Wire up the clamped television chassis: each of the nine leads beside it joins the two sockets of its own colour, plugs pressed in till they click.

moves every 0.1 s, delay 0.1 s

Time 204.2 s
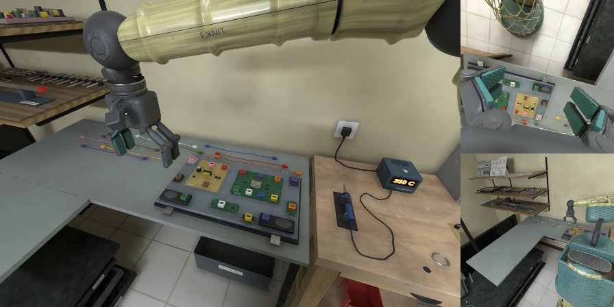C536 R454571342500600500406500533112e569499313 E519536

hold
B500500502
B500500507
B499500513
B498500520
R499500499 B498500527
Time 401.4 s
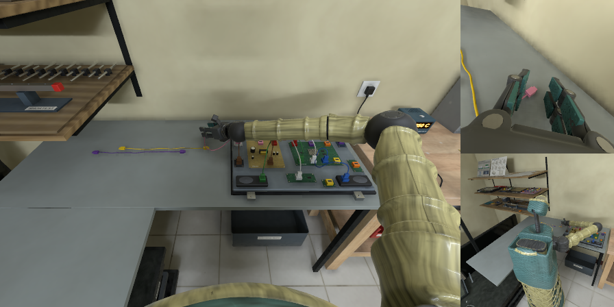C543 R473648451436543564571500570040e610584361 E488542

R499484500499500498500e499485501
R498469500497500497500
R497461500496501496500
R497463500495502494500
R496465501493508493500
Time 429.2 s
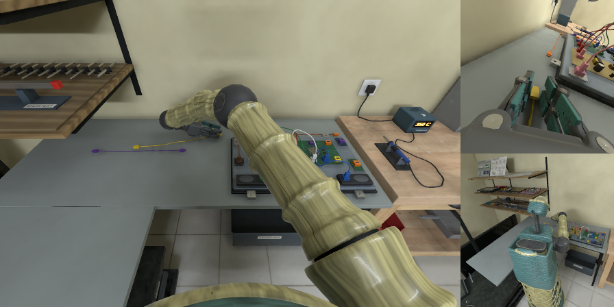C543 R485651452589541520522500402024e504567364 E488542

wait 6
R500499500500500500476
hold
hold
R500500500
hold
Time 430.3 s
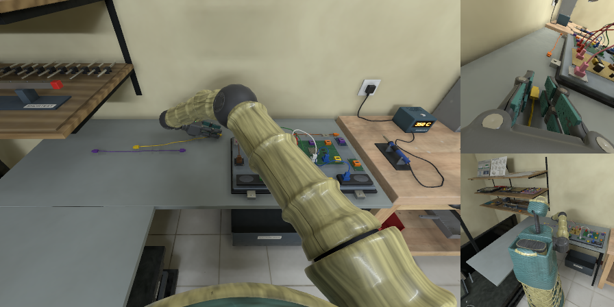C543 R484651452589541519522500402024e504567364 E488542

hold
hold
hold
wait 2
R503484501
R508468502500500502500
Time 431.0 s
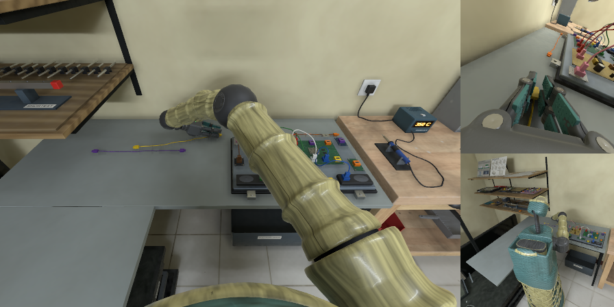C543 R484651452589541519522500402015e504567364 E488542

R519457505499500507500e529456505
R528455509497500511500e542452505
R537454514496500514500e552451504
R541456515496501516500e558456502
R543455516496501518500e563460500
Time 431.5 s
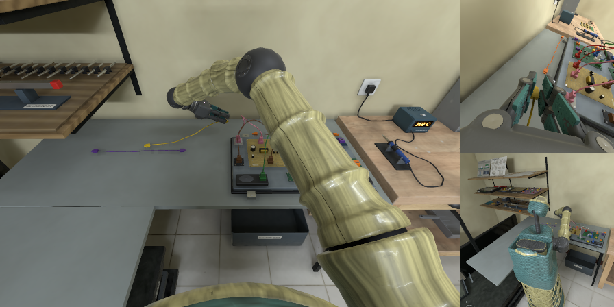C543 R496629456582554519522500403015e521544365 E488542

R543456516496500519500e564467498
R543458516495500520500e564474495
R544458516495500521500e563480494
R546459515495500522500e562486493
R548462514495501522500e560494492
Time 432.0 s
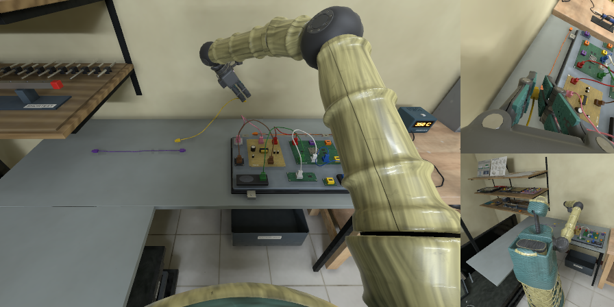C543 R520606465557581512522500402015e555527364 E488542

R552468511495504522500
R555474508496507523500
R558479504497511523500
R561484501498514522500e557512488
R561492497499516522500e560515485
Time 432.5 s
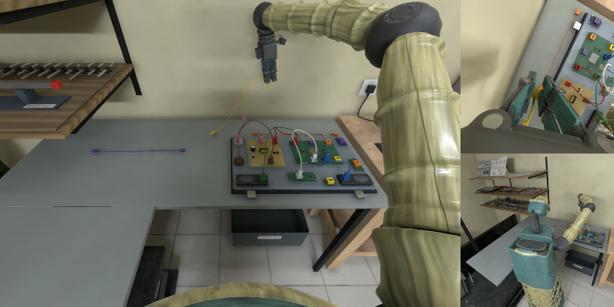C543 R549589470517598502511500401015e587527359 E488542

R561498494500517521500e562515480
R561500491502519520500e565515474
R561501489503520519500e564516470
R561502488504521518500e562517466
R561502488505522516500e560518461
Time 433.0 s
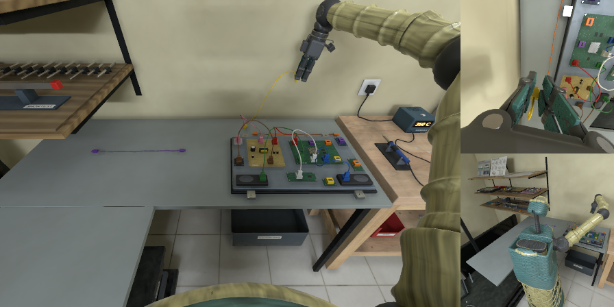C543 R582588467479598505477500403015e621535347 E488542

R561502486505523512500
R560502484504524508500
R555502476502524504500
R549504466501524501500e544512452
R534507455500523500500e544518448
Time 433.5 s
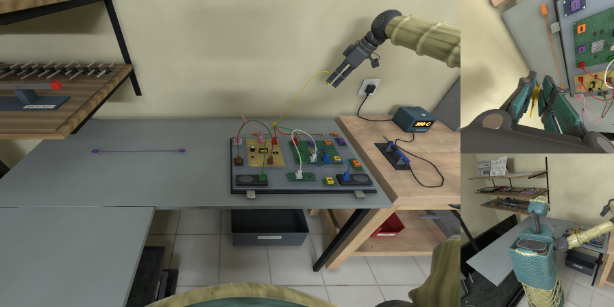C543 R615590458467591526437499422015e649542324 E488542

R517509448499522500500e541525446
R501510446499520500500e536532449
R490512445499519500500
R483512443499519500500
R479512441499519500500
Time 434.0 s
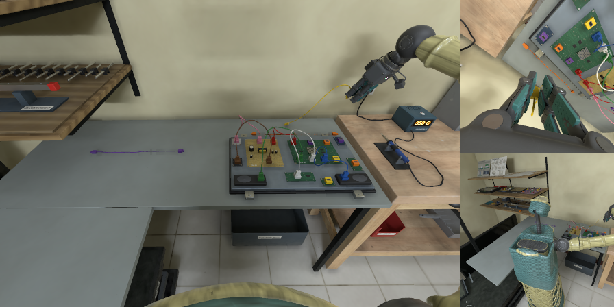C543 R622597430479590538411499454015e668558295 E488542

R477514441498518500500
R477519443498518499500
R480530450498517499500
R484542459499515500500
R490551476499511500500
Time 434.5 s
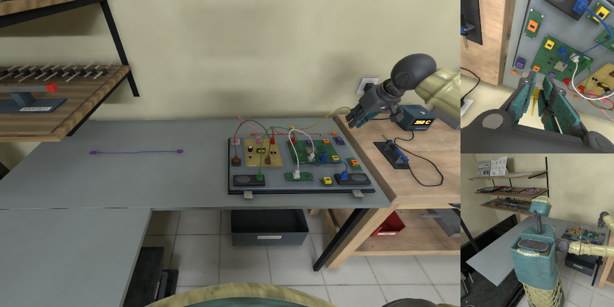C543 R611607400494590542401499488015e674581277 E488542

R496555490499507500500
R500550498
R503541500
R504532500
R504525500
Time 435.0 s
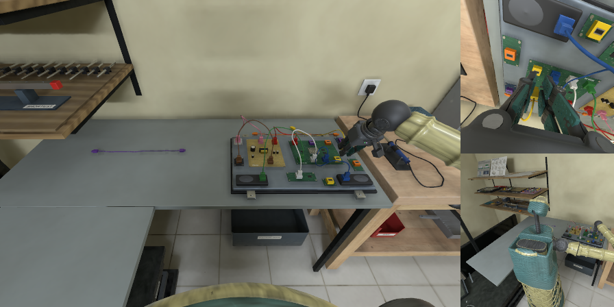C543 R612632394499591542400499500015e681590271 E488542

R502514500
R499503500
hold
hold
hold
